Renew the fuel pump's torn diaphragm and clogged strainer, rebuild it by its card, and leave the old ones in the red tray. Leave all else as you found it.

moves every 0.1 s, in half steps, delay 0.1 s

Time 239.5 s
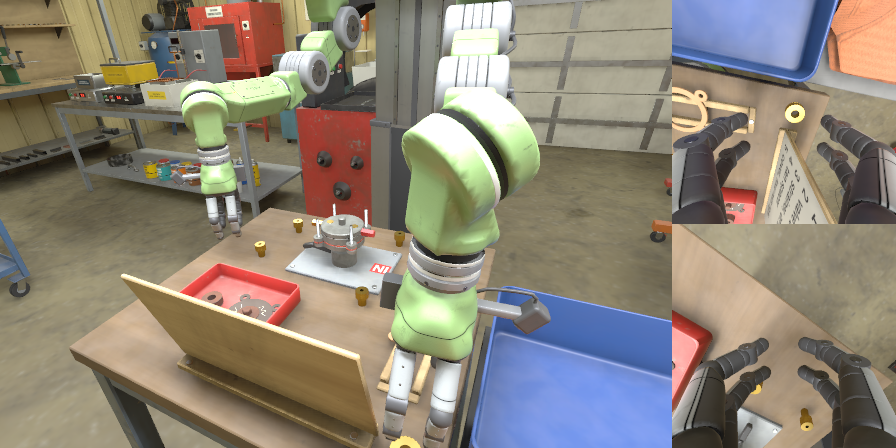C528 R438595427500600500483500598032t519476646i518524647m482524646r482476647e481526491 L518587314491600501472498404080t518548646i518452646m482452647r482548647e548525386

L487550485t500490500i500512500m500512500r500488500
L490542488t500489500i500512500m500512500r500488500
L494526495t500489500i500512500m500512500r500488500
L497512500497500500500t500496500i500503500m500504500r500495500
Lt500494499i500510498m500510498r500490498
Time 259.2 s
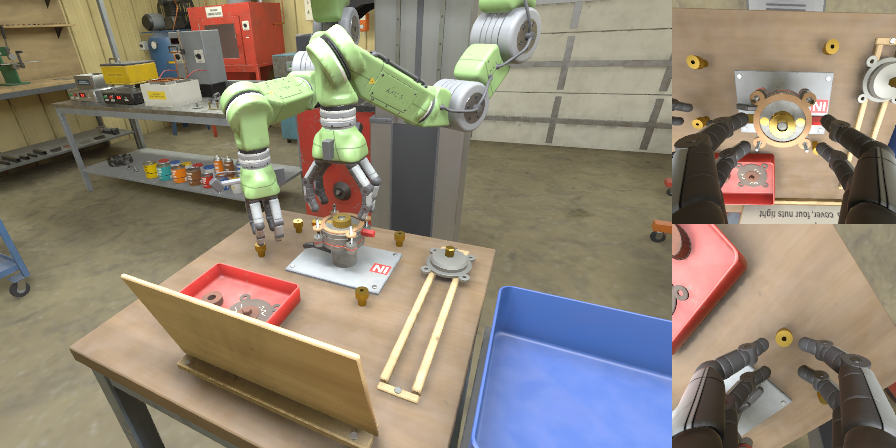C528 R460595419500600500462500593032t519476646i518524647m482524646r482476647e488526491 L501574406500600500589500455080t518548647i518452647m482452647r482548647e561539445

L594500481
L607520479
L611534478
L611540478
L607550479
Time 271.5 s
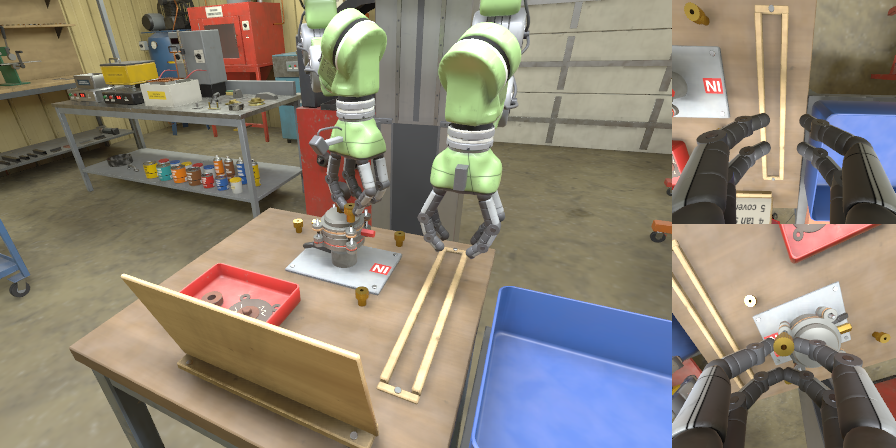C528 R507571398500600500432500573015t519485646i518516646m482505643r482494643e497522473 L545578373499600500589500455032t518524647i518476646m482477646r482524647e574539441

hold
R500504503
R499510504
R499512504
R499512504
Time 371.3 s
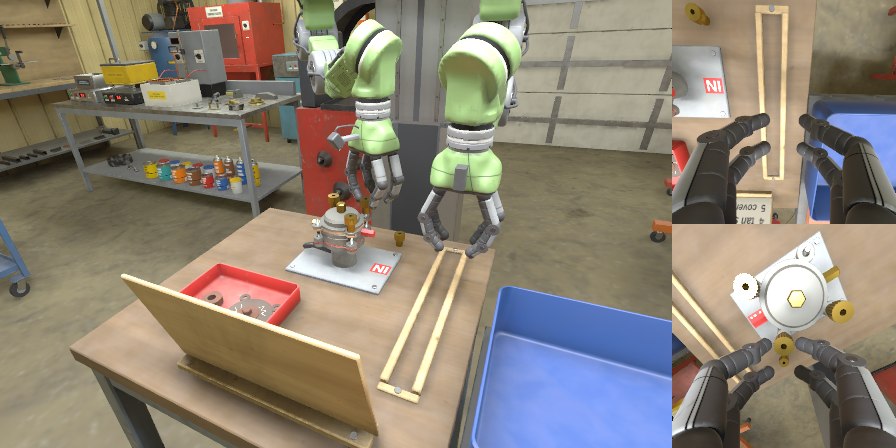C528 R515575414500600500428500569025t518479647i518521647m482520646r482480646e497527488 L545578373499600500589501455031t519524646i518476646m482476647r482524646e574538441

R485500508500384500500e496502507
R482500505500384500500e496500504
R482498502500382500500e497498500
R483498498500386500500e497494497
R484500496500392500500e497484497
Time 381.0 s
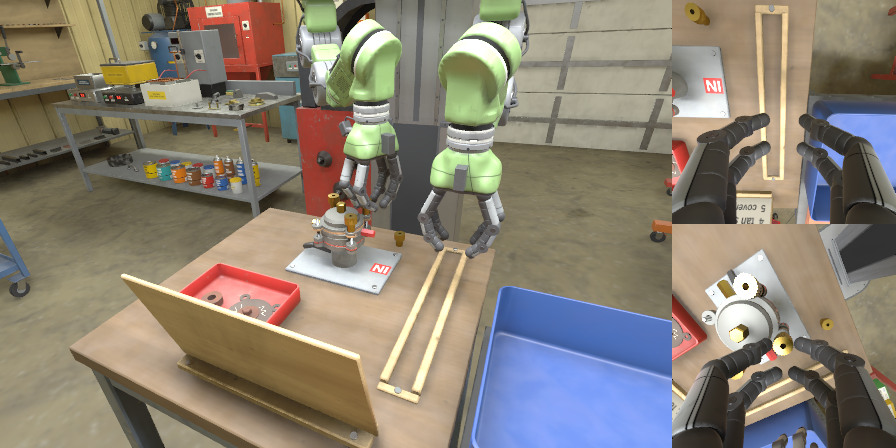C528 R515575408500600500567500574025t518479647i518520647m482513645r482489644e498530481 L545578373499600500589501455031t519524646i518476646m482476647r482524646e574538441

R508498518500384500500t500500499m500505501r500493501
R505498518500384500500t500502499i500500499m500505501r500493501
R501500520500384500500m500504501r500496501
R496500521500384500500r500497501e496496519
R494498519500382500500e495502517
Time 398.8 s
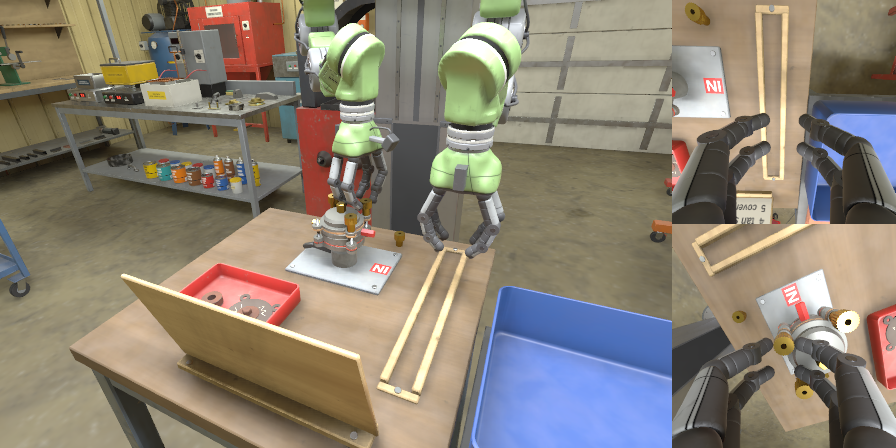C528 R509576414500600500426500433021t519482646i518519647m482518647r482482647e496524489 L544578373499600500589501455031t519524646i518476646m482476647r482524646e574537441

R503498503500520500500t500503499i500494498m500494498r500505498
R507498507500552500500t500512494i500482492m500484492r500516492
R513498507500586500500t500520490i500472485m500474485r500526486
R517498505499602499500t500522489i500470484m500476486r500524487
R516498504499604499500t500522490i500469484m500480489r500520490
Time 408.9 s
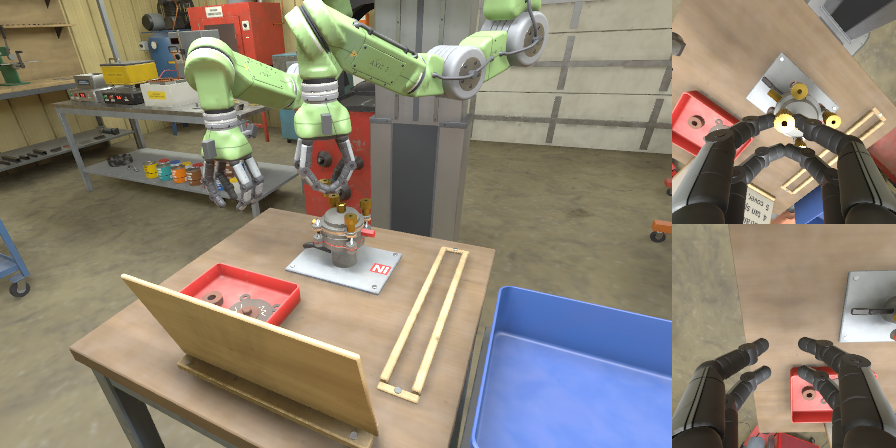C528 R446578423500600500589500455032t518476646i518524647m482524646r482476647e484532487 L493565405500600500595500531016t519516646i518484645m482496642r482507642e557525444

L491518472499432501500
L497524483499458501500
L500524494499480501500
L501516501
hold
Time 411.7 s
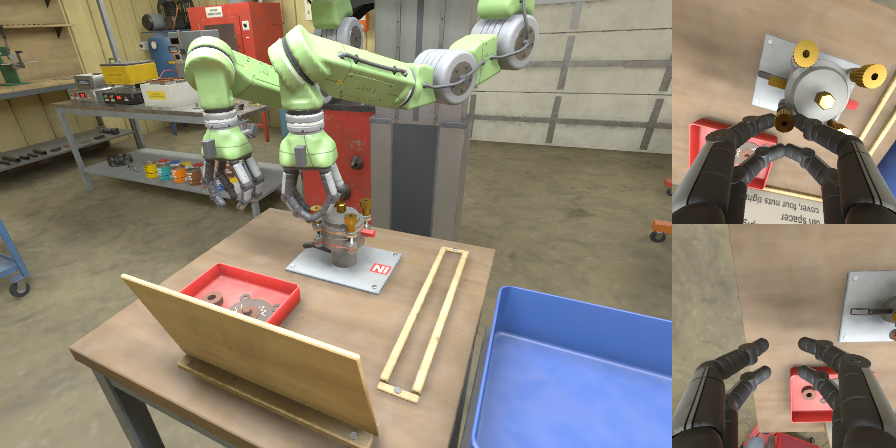C528 R446578422500600500589500455032t518476646i518524647m482524646r482476647e484533487 L487575399500600500591500459016t519516646i518484646m482496642r482507642e551524439

L491498513499616501500
L493498516499616501500
L496498519500616500500
L501498517500616500500
L505498518500616500500
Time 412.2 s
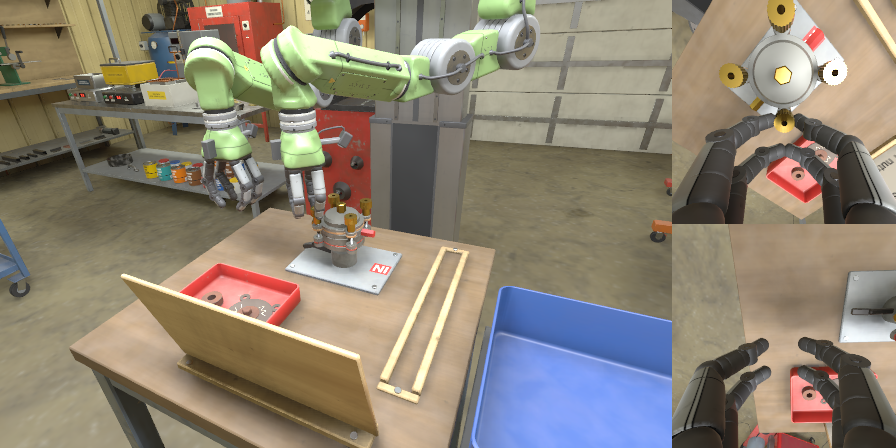C528 R446578423500600500589500455032t518476646i518524647m482524646r482476647e484533487 L484575402500600500505500400016t519516646i518484646m482496642r482507642e551520441

L509498517500616500500
L510498515500618500500e509500508
L515498514500618500500e510510507
Re500494500 L516498509500616500500e512514505
L517498505500616500500e512512505
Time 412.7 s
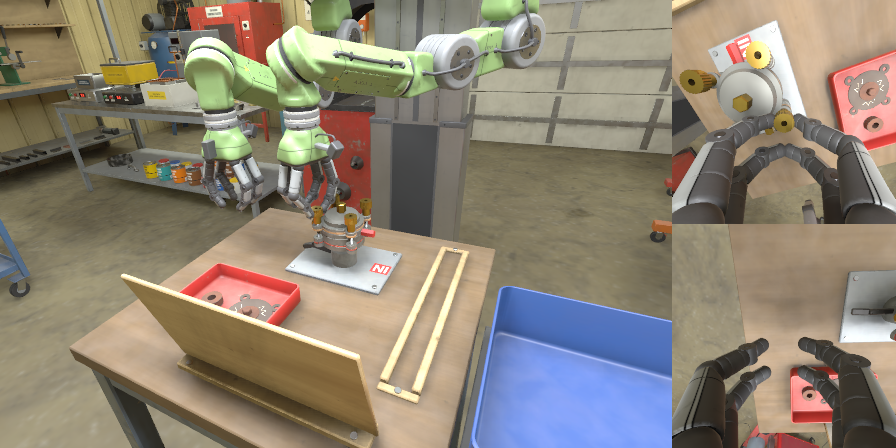C528 R446578423500600500589500455032t518476646i518524647m482524646r482476647e484534487 L486575406500600500419500441016t519516646i518484646m482496642r482507642e554520443

L519498504500608500500e512508505
L513498501500568500500
L506498500500524500500
hold
hold
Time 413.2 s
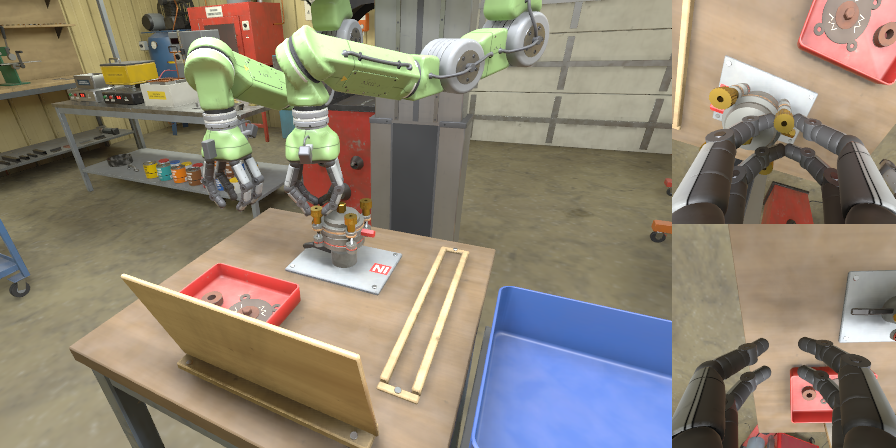C528 R446578423500600500589500455032t518476646i518524647m482524646r482476647e484533487 L489575407500600500401500511016t519515646i518484646m482496642r482507642e556522444

L501498501500496500500t500487495i501518493m500510496r500490496
L499498501500486500500t500496499i500506499m500503499r500496499
L494498500500446500500t500501500i500499500m500499500r500501500
L487498499499404499500t500501500
L484498496499386499500t500502499i500498499m500498499r500502499
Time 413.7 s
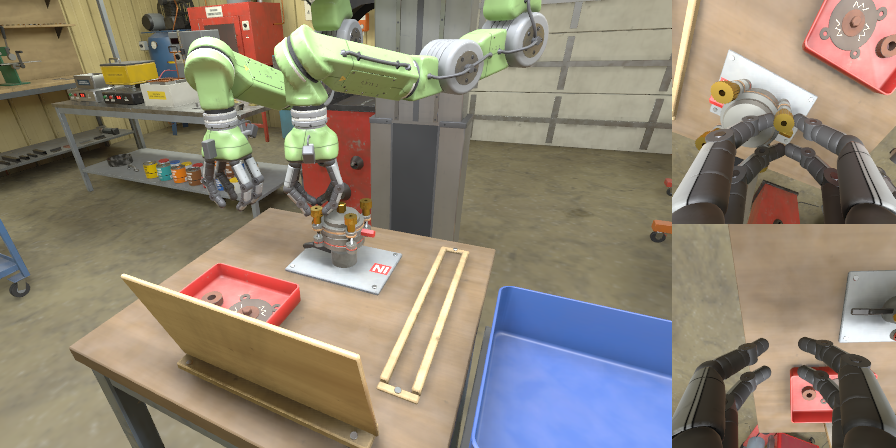C528 R446577423500600500589500455032t518476646i518524647m482524646r482476647e484533487 L488575407500600500402500483019t519517646i518483647m482495643r482508643e554523443

L486498492500384500500i500498500m500498500r500502500
L488498489499384501500t500502500m500498500r500502500
L492498488499384501500t500501500
L497500486501384501500t500499500
L499500483500382500500t500499500
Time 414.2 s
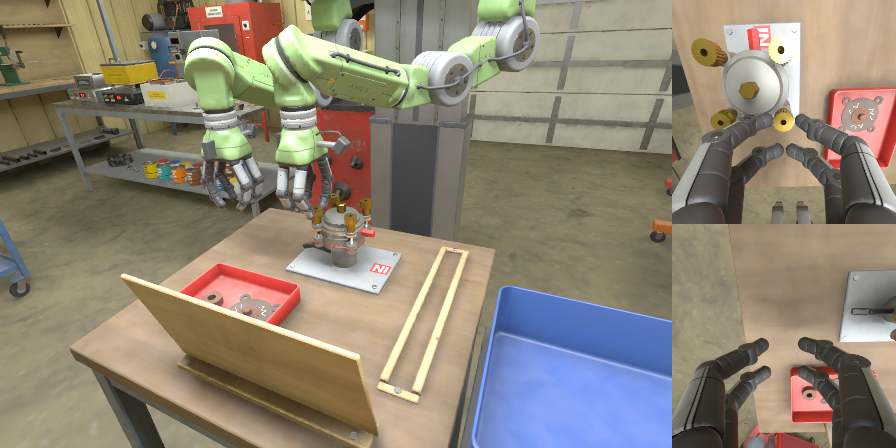C528 R446578422500600500589500455032t518476646i518524647m482524646r482476647e484533487 L484575404500600500460500408023t519519646i518480647m482492642r482510643e550527441

L504498484500382500500t500500501m500493502r500504502
L508498483500384500500t500501501m500491503r500506503
L511500485500384500500m500491503r500507503
L514500488500384500500t500501500m500494502e503512494
L517498491500384500500m500496501r500503501e507510498
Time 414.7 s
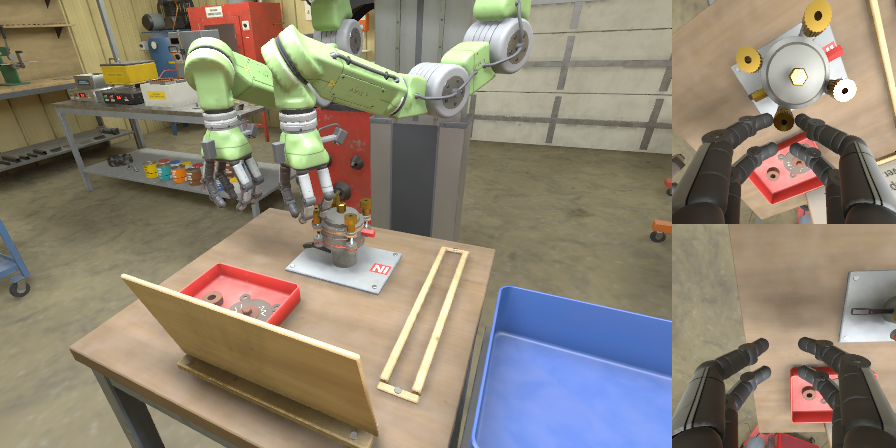C528 R446578422500600500589500455032t518476646i518524647m482524646r482476647e484533487 L485575400500600500564500423023t519519647i518480647m482485645r482516645e549532438

L520498494500382500500m500497501r500503501
L521498498500382500500
L520498502500384500500e511510502
L519500506500384500500m500499500e513500507
L516500509500392500500e512500505
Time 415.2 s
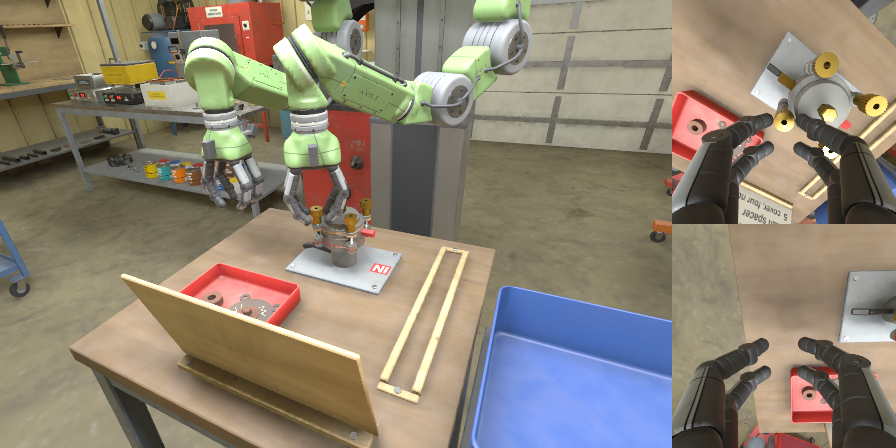C528 R446578423500600500589500455032t518476646i518524647m482524646r482476647e484533487 L490575398500600500597500523024t519520647i518480647m482481646r482520647e551536439

L510500507500432500500e506502503
Le500500500
hold
L503500500500500500500
hold
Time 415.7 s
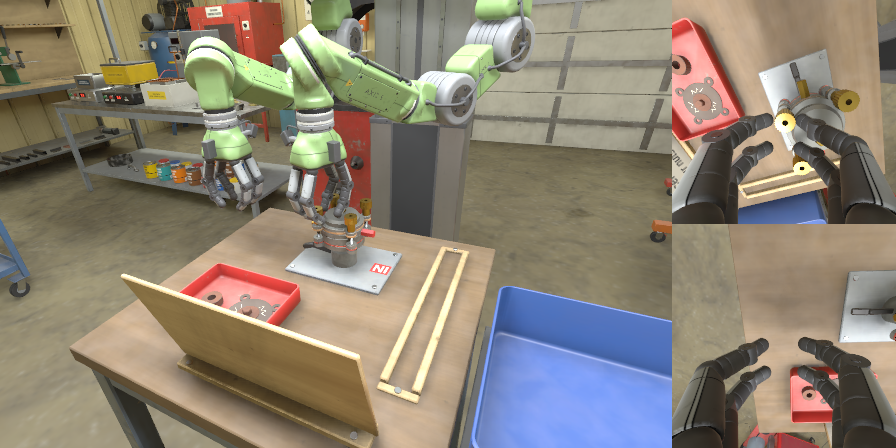C528 R446578422500600500589500455032t518476646i518524647m482524646r482476647e484533487 L491575399500600500572500569024t519520647i518480647m482480646r482520647e553536440

L503498503t500497500i500503500m500502500r500497500
L503498503500504500500t500495500i500505500m500504500r500495500
L501498501500508500500m500504500r500495500
L500498500500512500500t500499500i500501500m500502500r500499500
L499500499500520500500t500494497i500510496m500508497r500492496
L494500497500556500500t500487494i500519492m500516493r500483492
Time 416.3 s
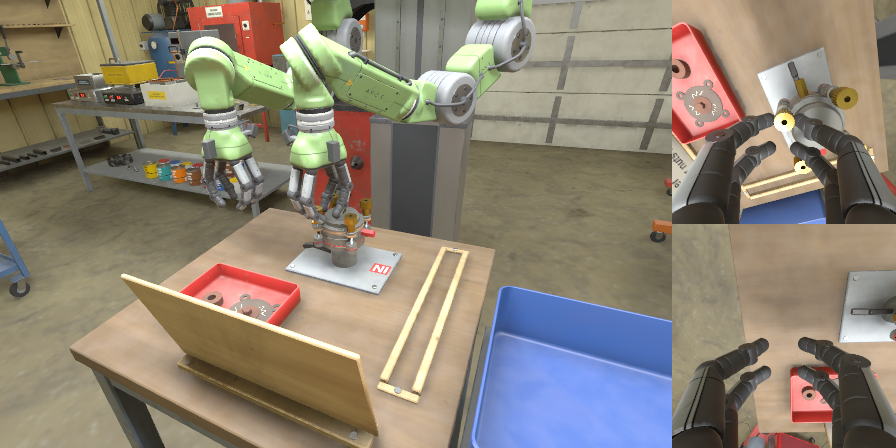C528 R446577423500600500589500455032t518476646i518524647m482524646r482476647e484533487 L491575399500600500577500563019t519517647i518482647m482484646r482516647e553535439

L488498495500596500500t500483492i500525488m500521490r500478489
L484498496499612501500r500484493
L483496501499614501500t499483493
L485496505500614500500i500524489
L486498509500616500500
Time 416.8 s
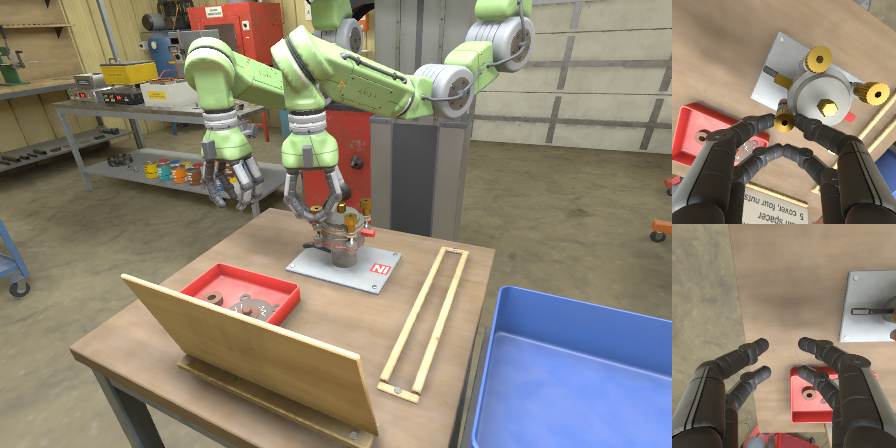C528 R446578423500600500589500455032t518476646i518524647m482524646r482476647e484533487 L487575398500600500597500478016t519516646i518484646m482493642r482505642e550531439

L488496510500616500500
L489496515500614500500
L493496516500616500500
L496496519501616501500
L501498520501616501500
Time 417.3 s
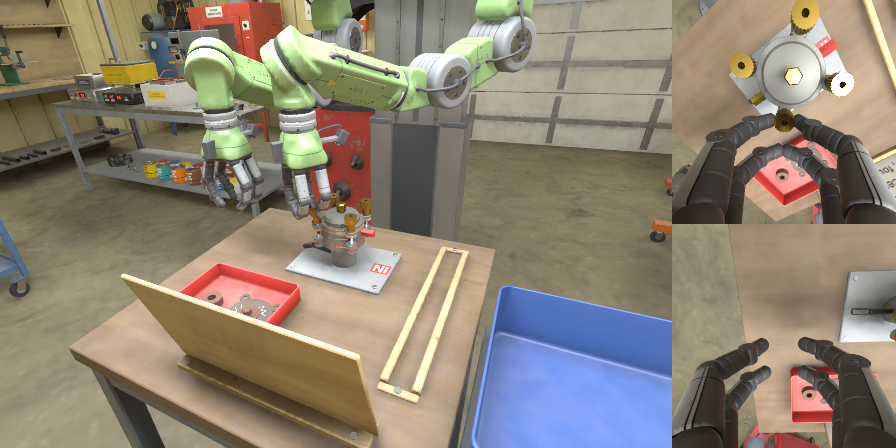C528 R446578423500600500589500455032t518476646i518524647m482524646r482476647e484533487 L484575401501600500535500406016t518516646i518484646m482493642r482504642e549527440

L505498518500616500500
L508496518500616500500
L512496517500614500500
L515498514500616500500
L517498511500614500500
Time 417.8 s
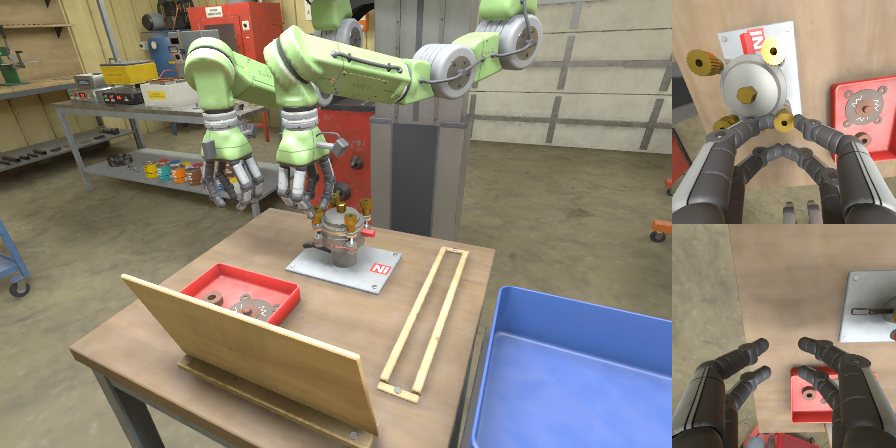C528 R446578423500600500589500455032t518476646i518524647m482524646r482476647e484533487 L485575406500600500433500426016t518516646i518484646m482493642r482504642e552523442

L519496506500614500500
L519496504500608500500e514496505
L511496502500568500500e509504503
Le501502501
hold
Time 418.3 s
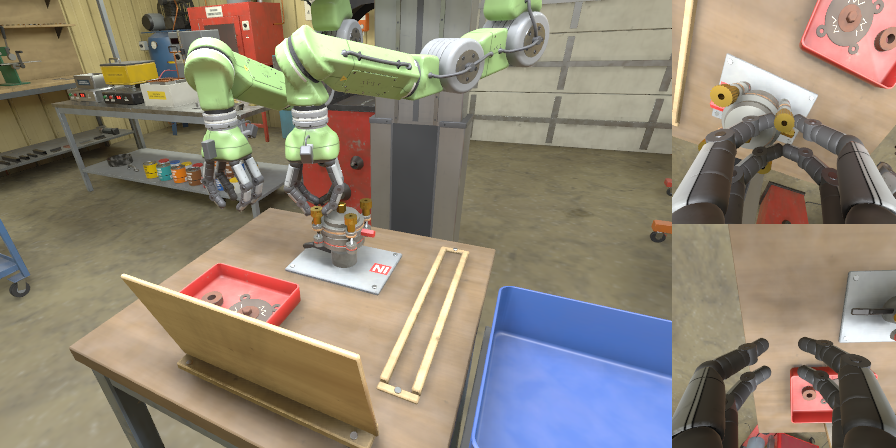C528 R446578422500600500589500455032t518476646i518524647m482524646r482476647e484533487 L489575407500600500401500511016t518516646i518484646m482493642r482504642e556522444

L503498503
hold
Lt501487495i499519492m500509496r500491496
L501496501500496500500t500496499i500507498m500503499r500497499
L501496501500486500500t500501500i500499500m500499500r500501500
L494498500499446501500i500499500m500499500r500501500
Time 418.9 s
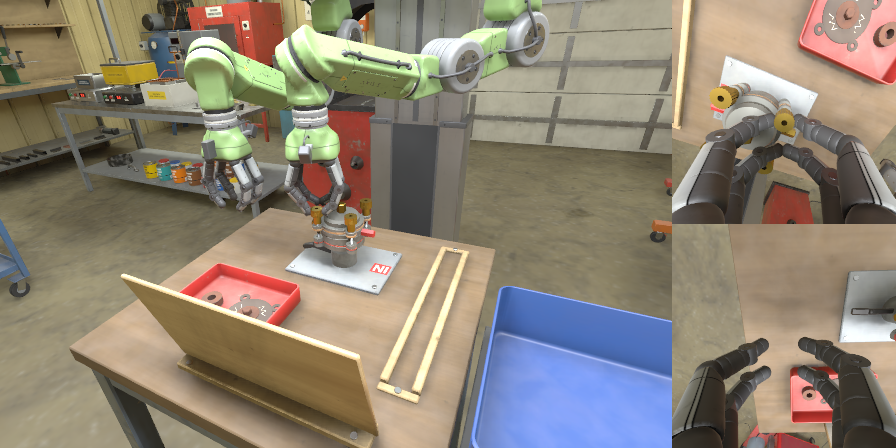C528 R446578422500600500589500455032t518476646i518524647m482524646r482476647e484533487 L489575407500600500401500510017t518516646i518484646m482493642r482505642e556522444

L487498499500404500500t500501500i500498500m500499500r500502500
L484500496500386500500t500502500i500498500m500498500r500502500
L486500492500384500500i500498500r500502500
L490500488500384500500t500501499i500498499
L494498486500384500500i500499500m500495502r500507502
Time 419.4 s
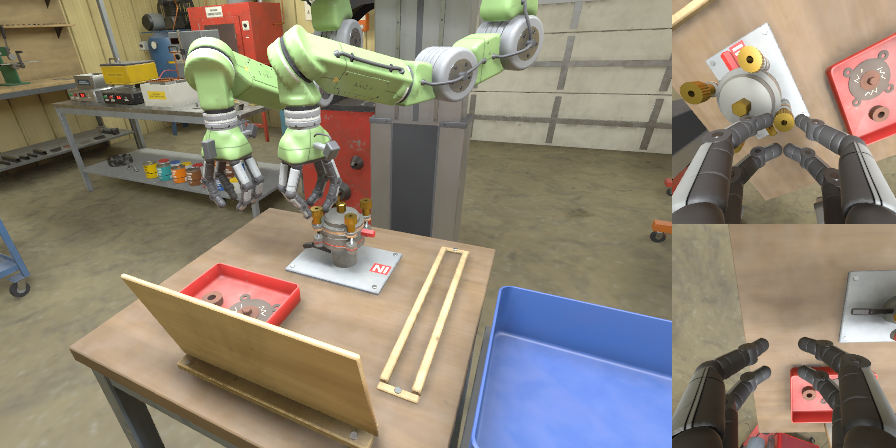C528 R446578423500600500589500455032t518476646i518524647m482524646r482476647e484533487 L485575406500600500425500434023t518519647i518481647m482490643r482508643e552526442

L497498486500382500500m500493503r500509503
L498498485500384500500t500501500m500492503r500509503
L502500483500384500500m500494502r500507502
L507500484500384500500m500496501
L511498485500382500500r500503501
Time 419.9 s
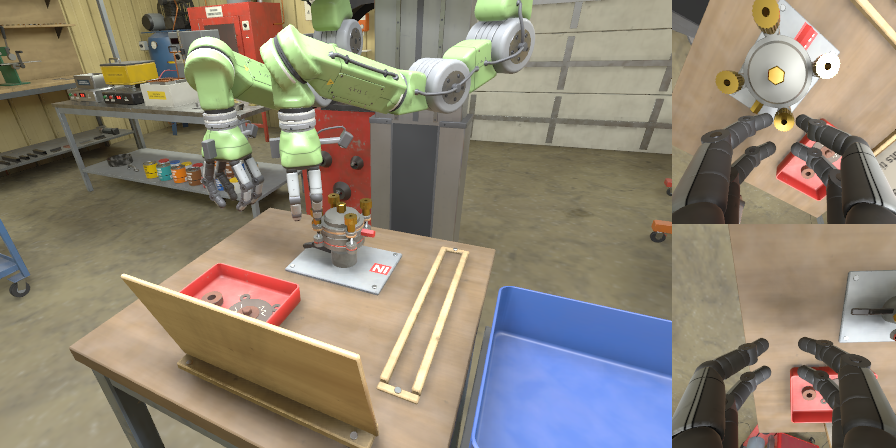C528 R446578423500600500589500455032t518476646i518524647m482524646r482476647e484533487 L484575401500600500536500407025t518520646i518479647m482482646r482518646e549531439

L514498488500384500500
L517498491500384500500
L520500494500384500500m500499500e508512500
L521500498500384500500e513506504
L520500502500384500500e513504504
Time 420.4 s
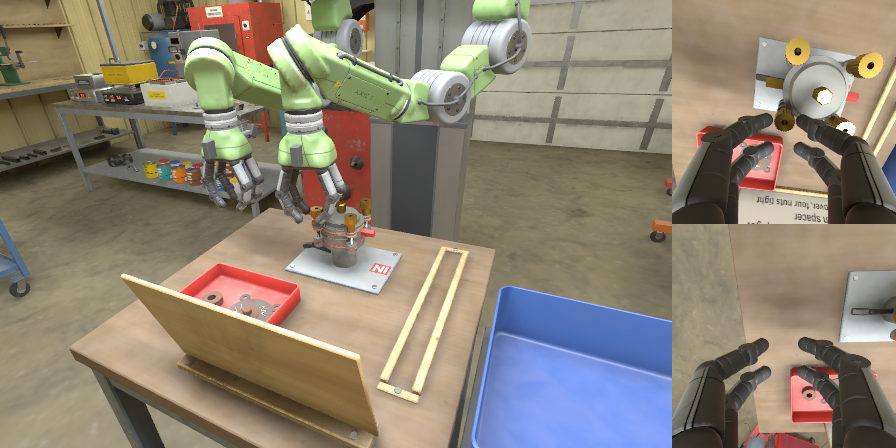C528 R446578423500600500589500455032t518476646i518524647m482524646r482476647e484533487 L488575398500600500600500490025t518520646i518479647m482480646r482520647e551535438

L519498506500384500500e513504507
L517498508500392500500e512504505
L512498505500432500500e507502504
L504500504500476500500
hold
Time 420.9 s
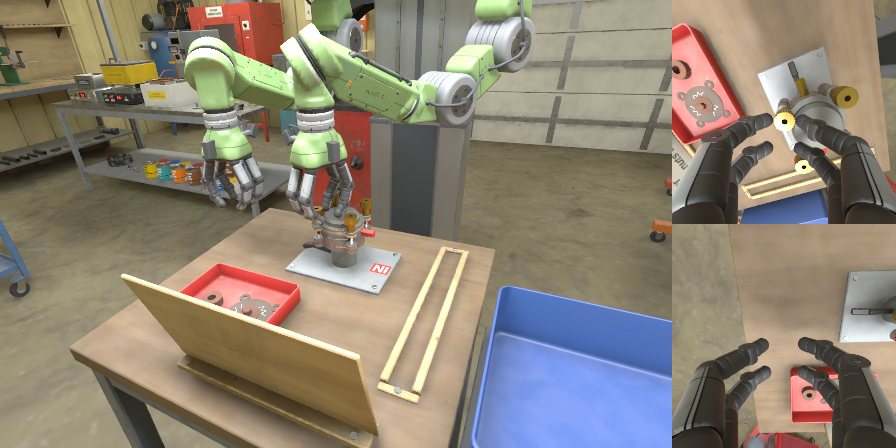C528 R446577423500600500589500455032t518476646i518524647m482524646r482476647e484533487 L492575399500600500574500567025t518521646i518479647m482480646r482520647e553536440

hold
L501498501500504500500t500498500i500503500m500502500r500497500
L500498500500508500500t500496500i500505500m500504500r500495500
L501498499500512500500i500505500
L500498500500520500500t500496500i500504500m500504500
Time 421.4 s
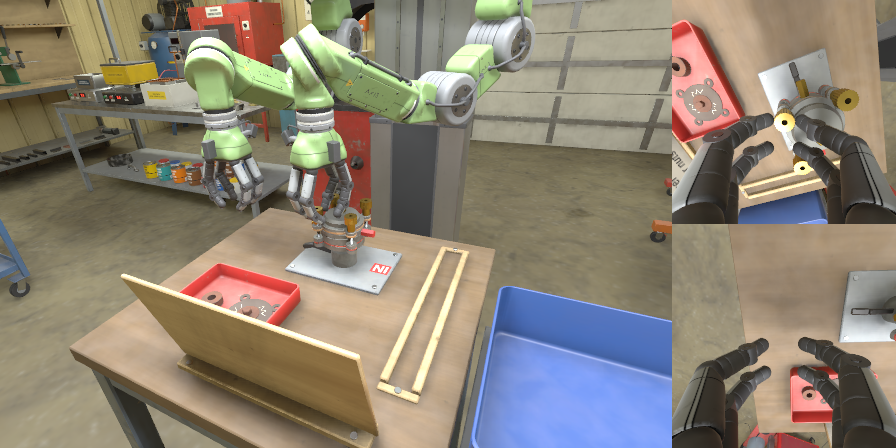C528 R446578423500600500589500455032t518476646i518524647m482524646r482476647e484533487 L491575399500600500574500567021t518519646i518482647m482481646r482518647e553536440

L494498497500556500500t500497499i500506498m500504499r500495498
L488498495500594500500t500491497i500515494m500513495r500487495
L484500496500612500500t500485493i500524488m500520490r500479490
L483498501499616501500t500485493i500525488m500518491r500482491
L485498505499616501500t500483493i500525488m500514493r500486493
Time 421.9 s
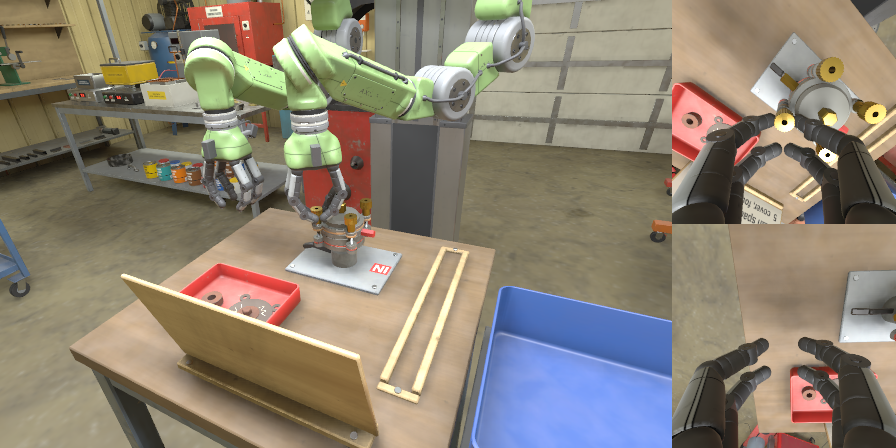C528 R446578422500600500589500455032t518476646i518524647m482524646r482476647e484533487 L489575398500600500599500510016t518517646i518484646m482493642r482506643e551533439

L486498509500616500500i500525489m500513494
L488496510500616500500
L491496513500616500500
L493498516500616500500
L496498519500614500500
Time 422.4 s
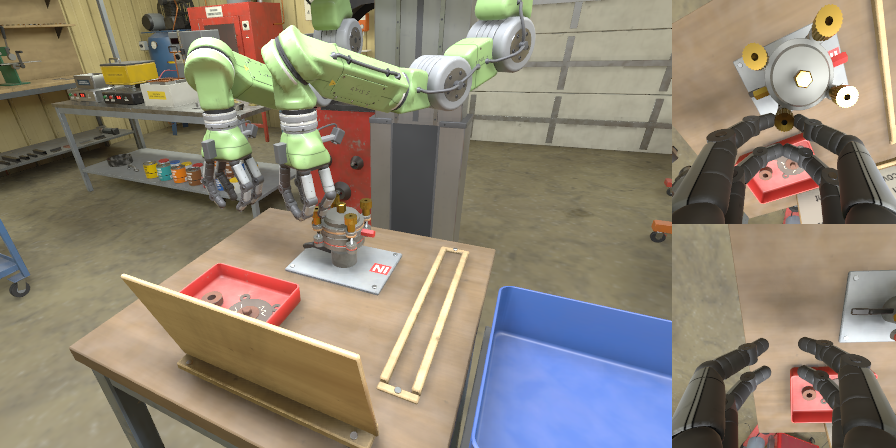C528 R446578423500600500589500455032t518476646i518524647m482524646r482476647e484533487 L484575401501600500545500411016t518516646i518484646m482494642r482505642e549527440

L502498518500614500500
L505498518501616501500
L508498518501616501500
L512498517500614500500
L515498514500614500500
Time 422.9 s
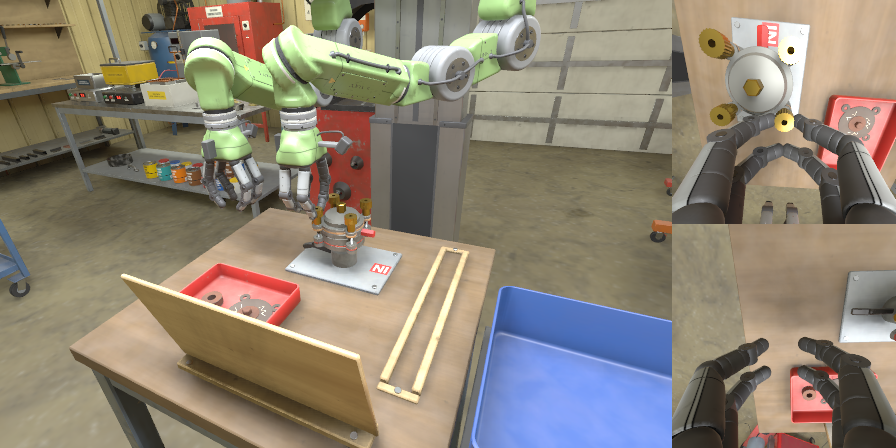C528 R446578423500600500589500455032t518476646i518524647m482524646r482476647e484533487 L484575405500600500451500413016t518516646i518484647m482494642r482505642e551524442

L517498511500616500500
L519498506500616500500
L519498504500608500500e513498504
L513498501500568500500e507506501
Le501504501
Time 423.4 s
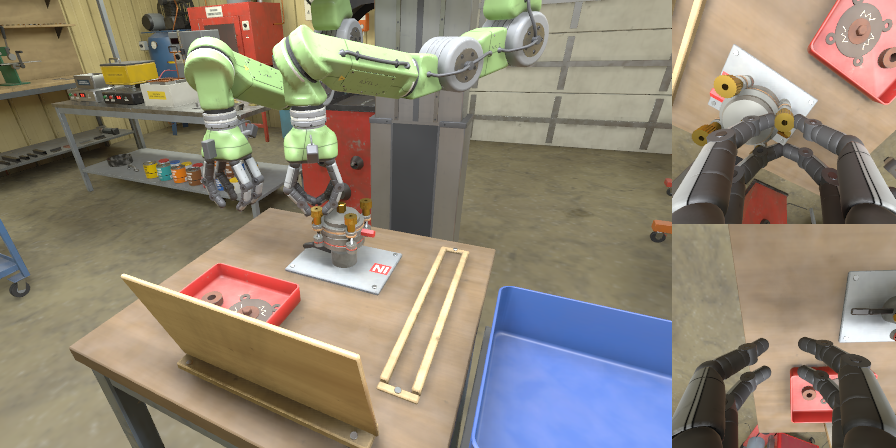C528 R446578423500600500589500455032t518476646i518524647m482524646r482476647e484533487 L489575407500600500400500507016t518516646i518484646m482494642r482505642e556522444

hold
hold
L501498501500496500500t500492497i500513495m500506497r500494497
L499498501500486500500t500501500i500501500m500501500r500499500
L493498502499446501500i500499500m500499500r500501500
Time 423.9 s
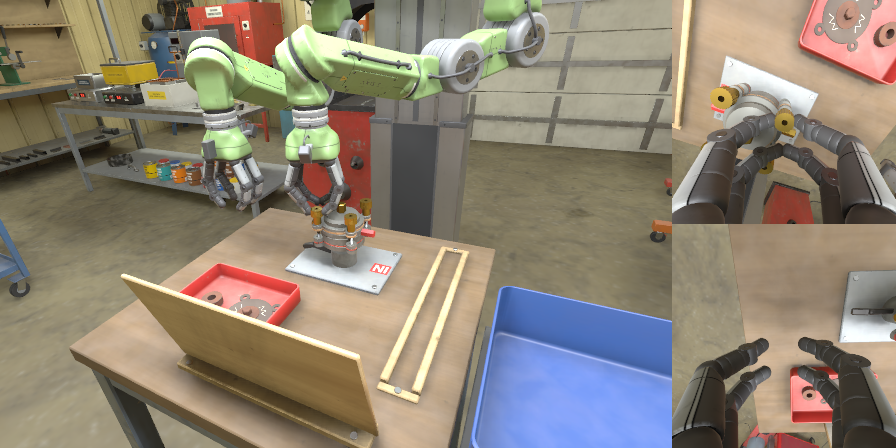C528 R446578423500600500589500455032t518476646i518524647m482524646r482476647e484533487 L489575407500600500400500509016t518516646i518484647m482493642r482505642e556522444

L487498499499404501500t500502500i500499500m500499500r500501500
L484498496500386500500t500502500i500498500m500498500r500502500
L486498492500384500500t500502500i500498500m500498500r500502500
L488500489500384500500i500498499m500498500r500502500
L491500486500384500500t500500499m500496500r500504500
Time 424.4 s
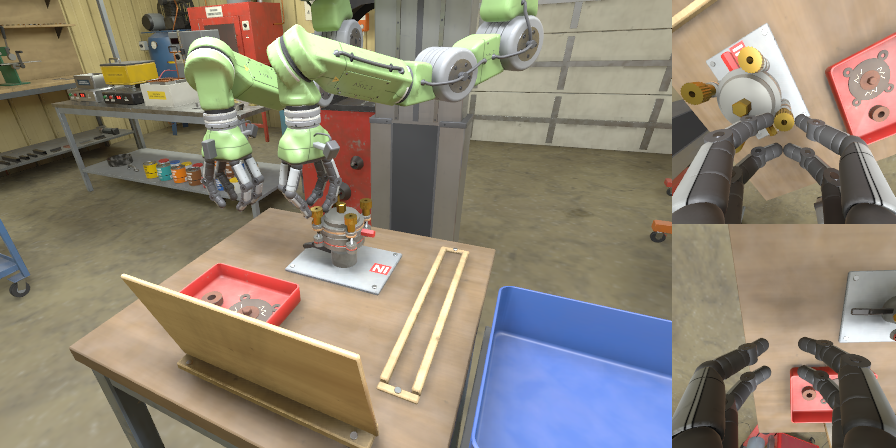C528 R446578423500600500589500455032t518476646i518524647m482524646r482476647e484533487 L485575406500600500425500434023t518520646i518481647m482491643r482507643e552526442

L495498485500382500500t500499500m500493502r500508502
L501498484500382500500t501500500r500508502
L504500484500384500500t500500501m500494503r500507503
L507500484499384501500t500501500m500496502r500505502
L511498485499384501500m500496501r500504501
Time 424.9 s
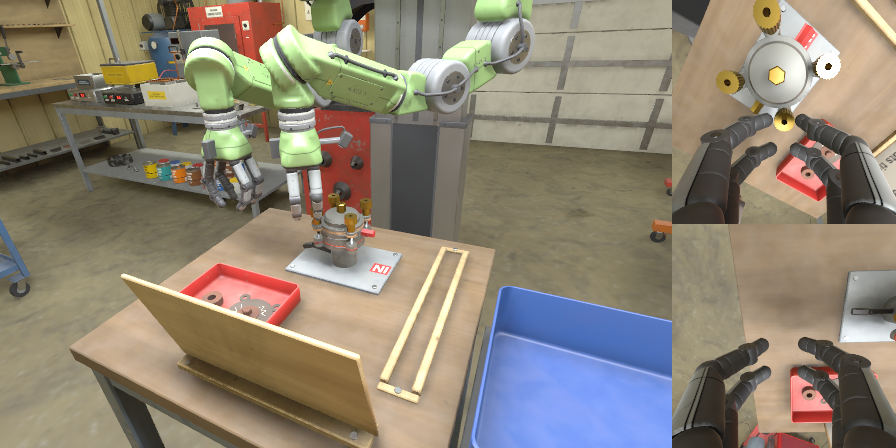C528 R446578423500600500589500455032t518476646i518524647m482524646r482476647e484533487 L484575402500600500525500403024t519520646i518479646m482484645r482516645e549530439

L515498487500384500500r500503501
L517498491500382500500
L520500494500384500500e508510500
L521500498500384500500e511504502
L520498502500382500500m500500501e513504504
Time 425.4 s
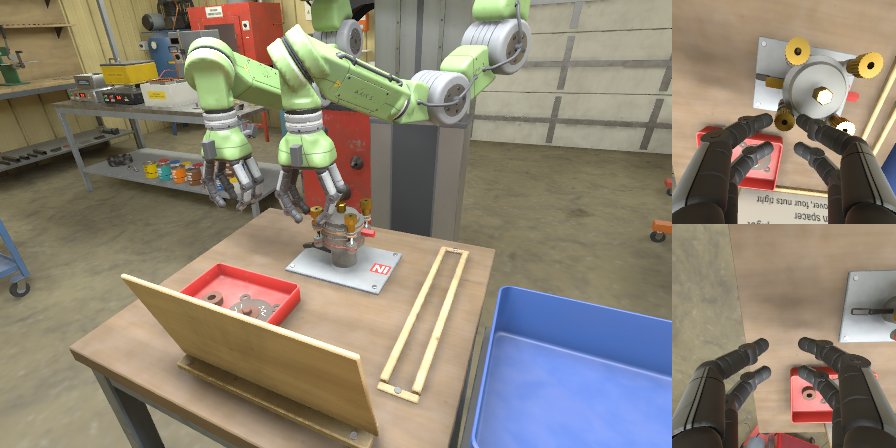C528 R446577422500600500589500455032t518476646i518524647m482524646r482476647e484533487 L488575398500600500599500490025t518520646i518479646m482480646r482520647e550535438

L519498506500382500500e512504505
L517498508500392500500e512502505
L510500507500432500500e507500504
Le501498501
hold
